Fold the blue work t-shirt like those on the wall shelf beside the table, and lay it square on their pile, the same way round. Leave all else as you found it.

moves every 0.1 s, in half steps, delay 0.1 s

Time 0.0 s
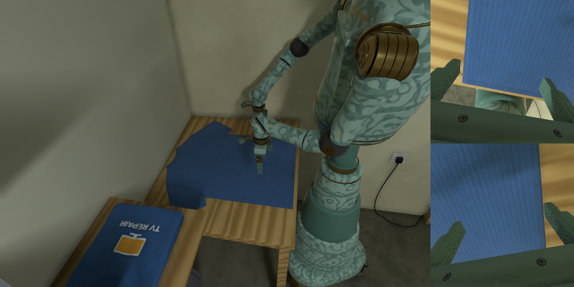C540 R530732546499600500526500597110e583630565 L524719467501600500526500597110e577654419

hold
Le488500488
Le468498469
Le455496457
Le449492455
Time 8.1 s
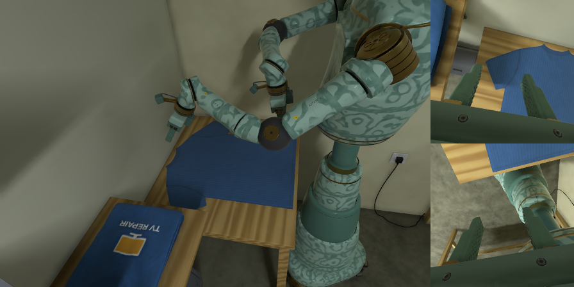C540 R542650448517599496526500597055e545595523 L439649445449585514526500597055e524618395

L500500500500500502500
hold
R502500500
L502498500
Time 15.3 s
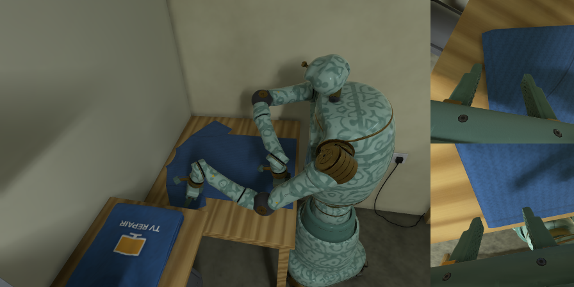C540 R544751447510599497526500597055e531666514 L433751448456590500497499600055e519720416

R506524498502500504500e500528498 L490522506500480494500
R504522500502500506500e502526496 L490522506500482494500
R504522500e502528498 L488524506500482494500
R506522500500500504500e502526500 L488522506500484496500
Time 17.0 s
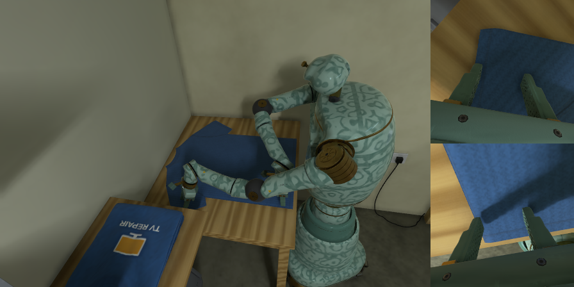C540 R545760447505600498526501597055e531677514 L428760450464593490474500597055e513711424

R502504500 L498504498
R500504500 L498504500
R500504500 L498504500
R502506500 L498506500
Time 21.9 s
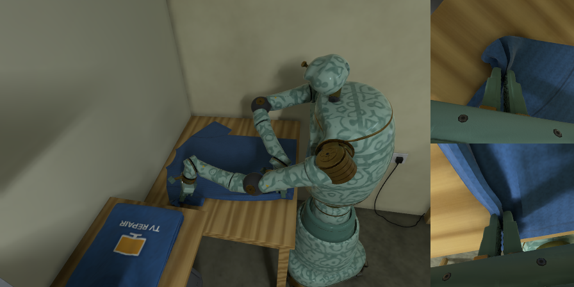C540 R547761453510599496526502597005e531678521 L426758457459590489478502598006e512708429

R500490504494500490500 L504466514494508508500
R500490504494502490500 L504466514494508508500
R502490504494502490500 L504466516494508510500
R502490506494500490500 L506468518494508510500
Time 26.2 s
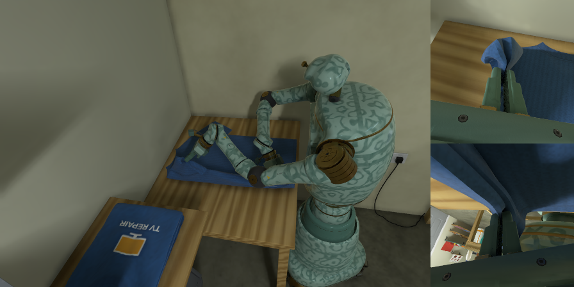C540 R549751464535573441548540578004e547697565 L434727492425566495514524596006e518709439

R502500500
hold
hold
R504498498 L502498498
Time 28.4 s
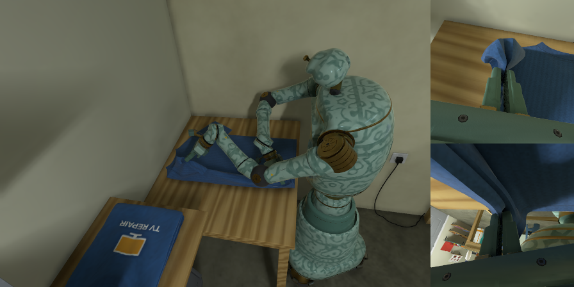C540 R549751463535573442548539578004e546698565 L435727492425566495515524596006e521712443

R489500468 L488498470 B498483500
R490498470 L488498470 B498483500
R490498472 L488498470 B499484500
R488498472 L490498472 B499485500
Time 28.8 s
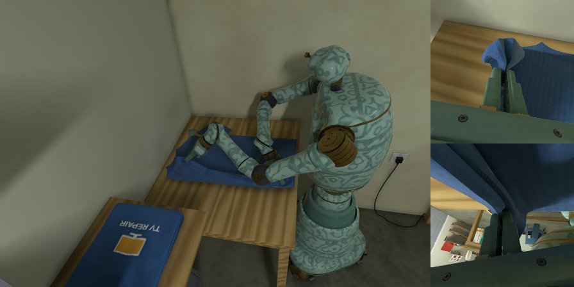C540 R549751464535573442548539578004e547699565 L434727492425566495514524596006e522712445

R488500472 L490500472 B498485500
R492500474 L490500474 B498486500
R494498478 L492498476 B498487500
R492500480 L492498480 B499489500
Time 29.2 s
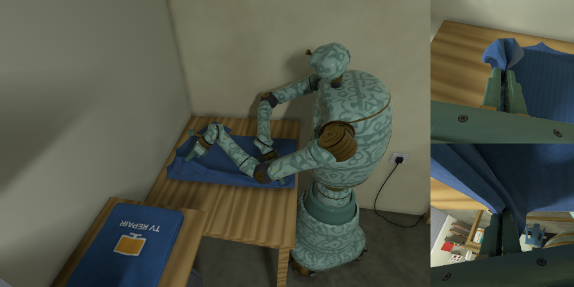C540 R549751464535573442548539578004e548699565 L435727492425566495514524596006e524713446

R492500482 L494500482 B499490500
R494500484 L494498484 B499491500
R496498486 L496498488 B499493501
R498498490 L498496492 B499495500
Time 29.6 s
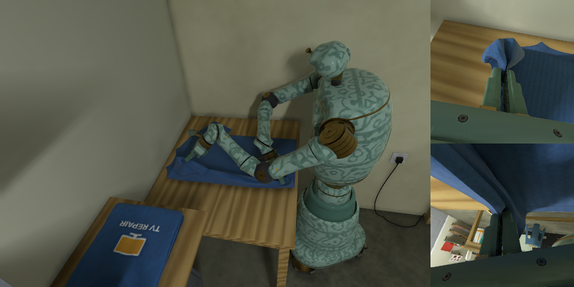C540 R549751464535573442548539578004e549699565 L435727492425566495514524596006e525713448

R498500494 L498500492 B500497500
hold
hold
hold
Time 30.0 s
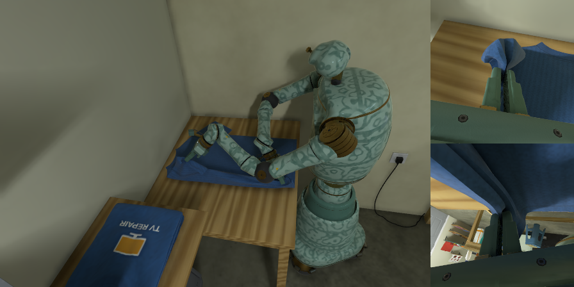C540 R549751464535573442548539578004e549699565 L434727492425566495514524596006e525713448

hold
hold
hold
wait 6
R502500502498502502500 L506500514498502500500
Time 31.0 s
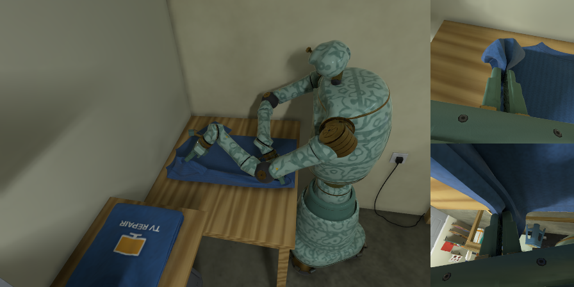C540 R549751464535573442548539578004e549699565 L434727492425566495514524596006e525713448

R502500504496502504500 L510502528498504500500
R502500506496504506500 L511504536496504502500
R502498506496504506500 L511504536496504502500
R504500506494504506500 L511508536496504502500
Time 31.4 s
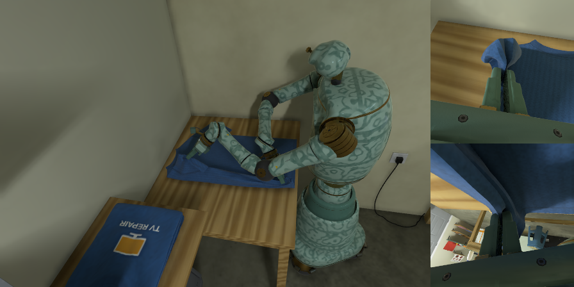C540 R549752465531573439548543576004e550700568 L436728499425566495517526595006e526713452

R504500506494504506500 L511510538496506500490
R504502508494504506500 L511512538496506500500
R502502508494504506500 L511512538496506502500
R502502508494504506500 L511514536496506502500
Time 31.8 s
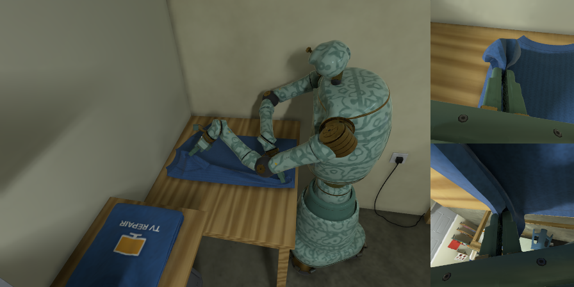C540 R550752466527571435549548573004e551701571 L438730506424565496520529594005e527713456

R502502506496504506500 L511516536496506500500
R504502506496506506500 L511516534496506500500
R504502508494506508500 L511518532496506502500
R504502508494504508500 L511520532496506502500
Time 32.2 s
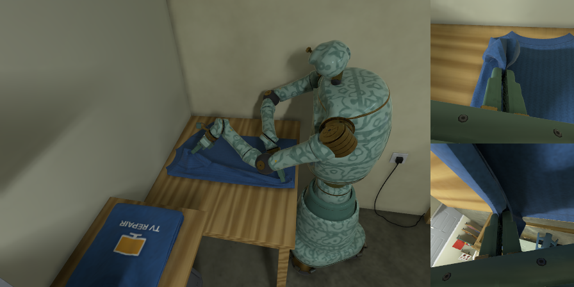C540 R550753468521570432549553570004e552702575 L440734513424565497523531592005e528712460

R504502508494502506500 L510522530498506500500
R502502506494504506500 L510524530498506500500
R502504506494504508500 L510528528496506500500
R504504508494504508500 L510530526496506500500
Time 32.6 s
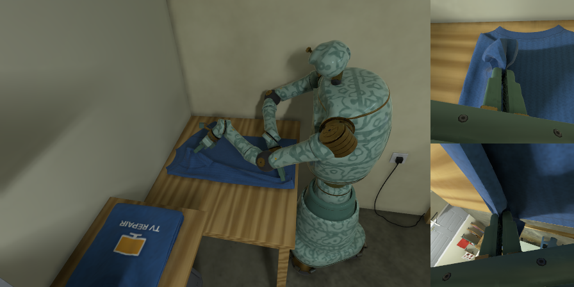C540 R550753469516568429548558566004e555704579 L443739520424564499527533590005e529712464

R504506508494504508500 L508532526498508500500
R504504506494502506500 L508532524498506500500
R502506506496502506500 L508534522498506500500
R502504506496504506500 L508534520498506500500
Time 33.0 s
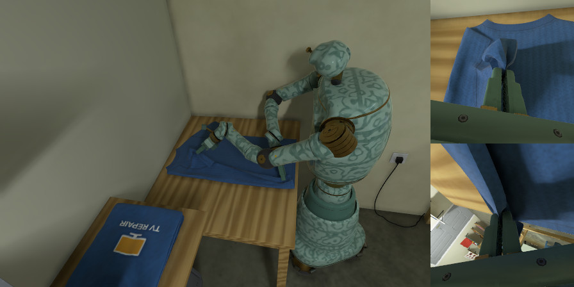C540 R551754471511566426546563563004e557707582 L444746525424564501531535588005e530712467

R504504506494504506500 L506534518496506500500
R502506506494502506500 L506530516
R502506506496502506500 L506528514498504500500
L504518508
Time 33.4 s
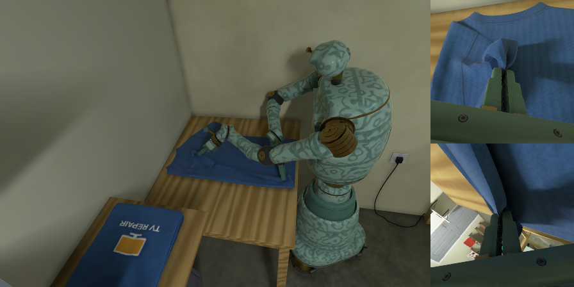C540 R551756472507564423545567559004e560710585 L445754529424565502534537587005e532711471

L502506502
L502500500500502500500
hold
hold
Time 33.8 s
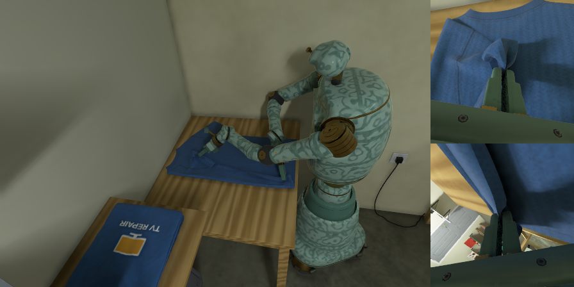C540 R551756473506563423544568559004e561710585 L446755530424565503535537586005e532711472

L500498500
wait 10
R500500500500500500510 L500498500500500500510
R500498500498500502518 L500498500500498500517
hold
R502498500500500500508 L502498500500500502508
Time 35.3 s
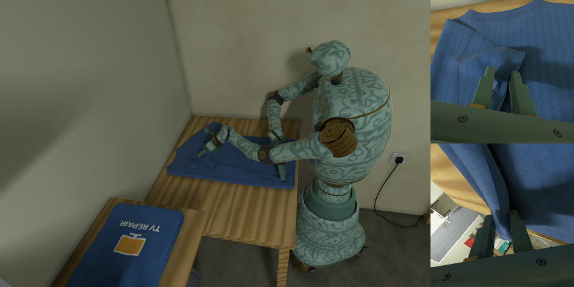C540 R551756473506563423544568559022e561710586 L445755530424565503535537586022e532711472

L502496500e494498494
R502496500 L502498500
R502498508506498498500 L508496510502502496500
R504500518512494496500 L516498522502506492500
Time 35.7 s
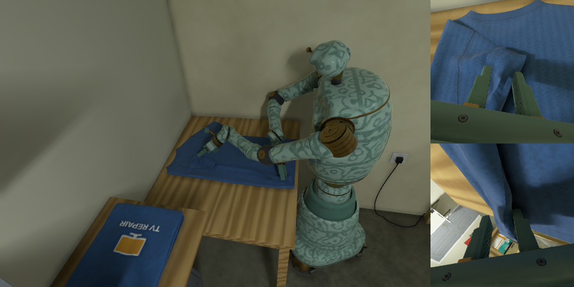C540 R551756473506563423544568559030e561710586 L446755530423564503534537586030e531710471

R506500524516492494500 L522498528504508492500
R508500526516492492500 L524500528504508492500
R506500526518492492500 L524500528504508492500
R506500528518492492500 L524498528504508492500
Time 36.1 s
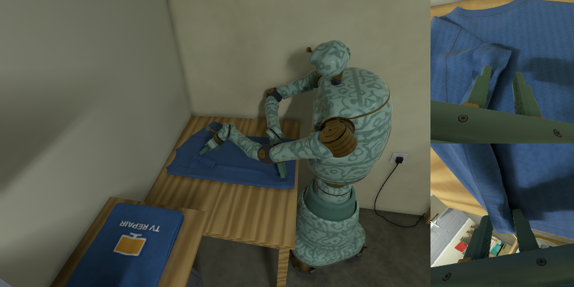C540 R552756477512570430544560567030e558705586 L449755535427568508540533585030e532710473

R506500530518492492500 L526498526504508490500
R505500532520490492500 L526500524506508490500
R503500532520490492500 L526498520506508490500
R503498534520490492500 L526498516506510490500
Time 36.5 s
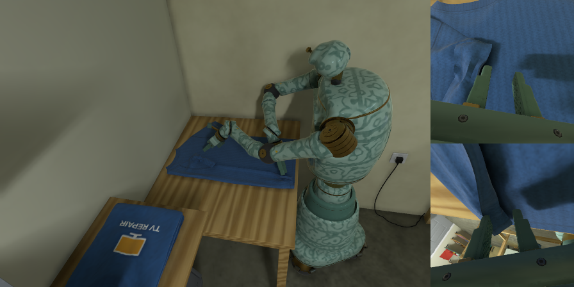C540 R553756484520578441542547577030e554698586 L455755541432572515547527584030e533711474

R503498536520490492500 L524498510504508490500
R503498536522490492503 L524498506502508490503
R501496536522492496500 L524492504502506488500
R499490538522492502500 L524484502500504486504
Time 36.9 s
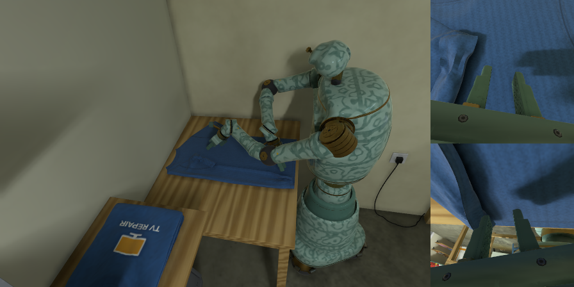C540 R554756492529586457538531587033e550689585 L460754544440577522555520581033e534713472

R497482538522492504500 L524478500500502486500
R493476540522492504504 L524472500500502488500
R491470540522492504500 L524468498500502488500
R491466540520494504500 L524464498498502488503
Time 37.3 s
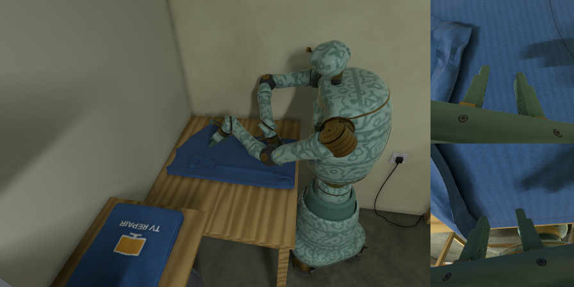C540 R553752501528592472533518593037e548678584 L465749544448582523558514580035e535714472

R489462540520494504500 L522460498498502488500
R489462538518494504503 L522460498500502490500
R487464536518494504500 L522462496500502490500e496492504
R489468532516494504500 L518466494498500490500
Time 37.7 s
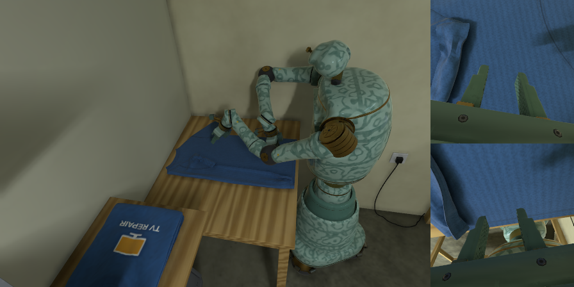C540 R551745508526595485529507595040e547669584 L469742543454586523560510579038e535713474

R494478520510496502500 L510476496
L504490500500500498503
hold
hold
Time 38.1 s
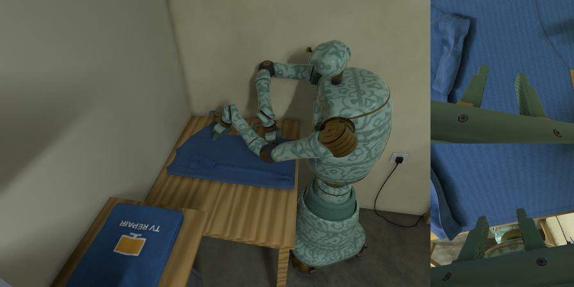C540 R549740513525597493526501596040e547663584 L472738543458588523561508579039e534712474

hold
hold
L490500488500500498495
L476502476500498496491
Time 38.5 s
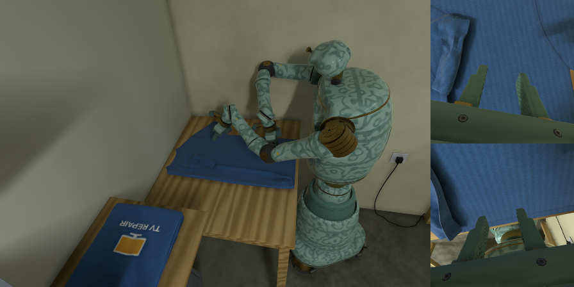C540 R549740513525597493526501596040e547663584 L471738542459588523561508579036e534711474

L469504467500498494500
L469506465500498494495
L469506465500498494500
L467508465500498494495
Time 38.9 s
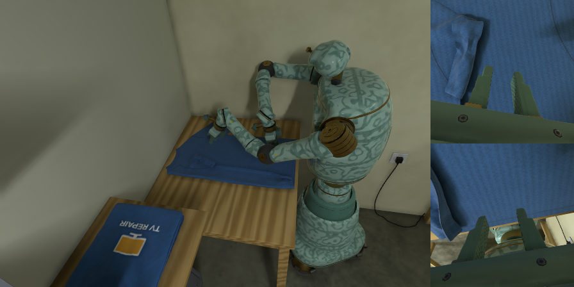C540 R549740513525597493526501596040e547663584 L465739536462590523560505580027e532710472

L465510463500498494500
L467512463500496494495
L467514463500496494500
L467516463500498492495
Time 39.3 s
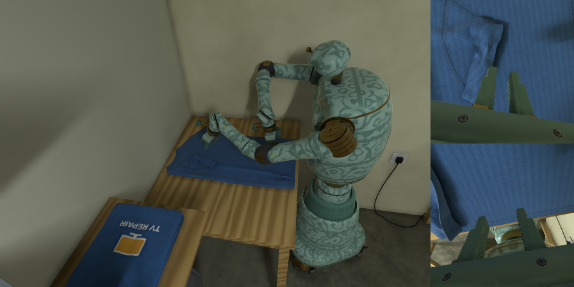C540 R549740513525597493526501596040e547663584 L457742528466591522558502581017e528707469

L465516461500498494500
L465518461500498496496
L465520459
L465522459500500500494
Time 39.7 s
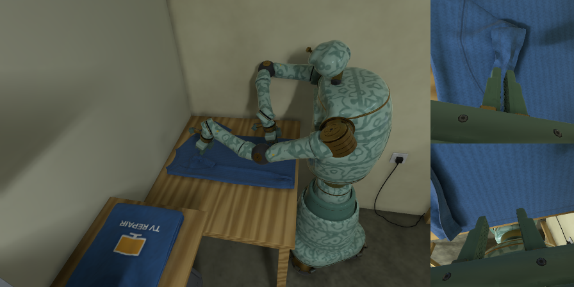C540 R549740513525597493526500596040e547663584 L450746521470593522557500582006e525703466

L469526463
L474528472
L486532484
L494534492
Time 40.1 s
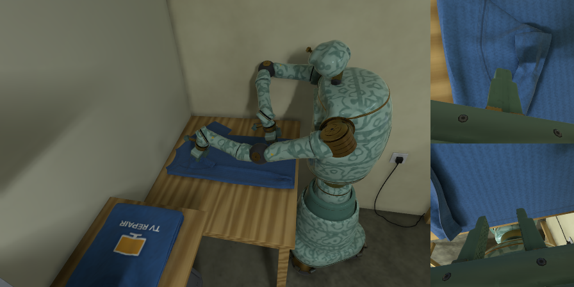C540 R549740513525597493526500596040e547663584 L444752514470593521558500582000e522700464

L500538498
L500538502
L506524510
L512508518
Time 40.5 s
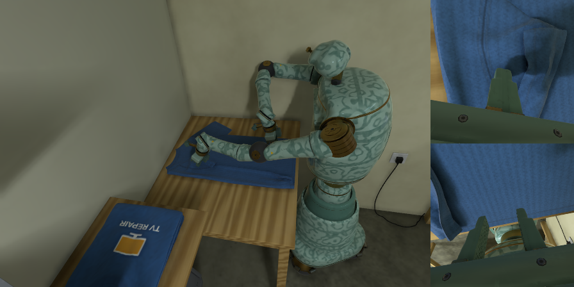C540 R549740513525597493526500596040e547663584 L443760513470593521558500582000e522699465

L516502522
L516500524
L518500524
L518500526
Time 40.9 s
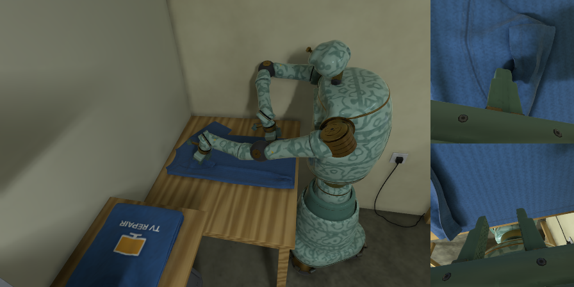C540 R549740513525597493526500596040e547663584 L446760518469593521558500582000e523700468

L518500526
L518498526
L520498528
L520500528
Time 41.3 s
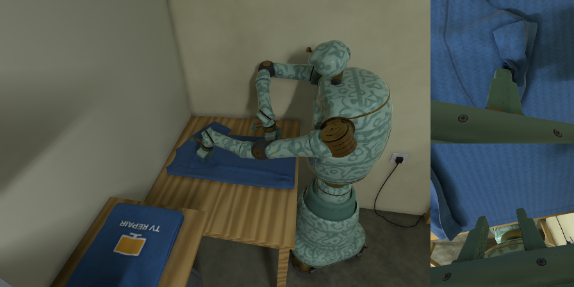C540 R549740513525597493526500596040e547663584 L450760524469593522557500582000e525701470

L520500528
L522498528
L522498528
L520500530
